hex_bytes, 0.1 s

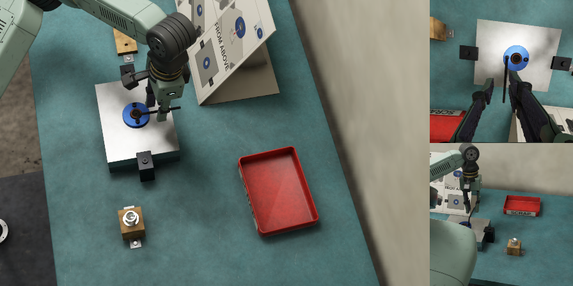R -64 1310 726, -12 99 -4, -32 0 95, 27. Base. Camera 1443, 4 90 44, 100 -4 0

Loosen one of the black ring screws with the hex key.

80181180380680A801C25800800800
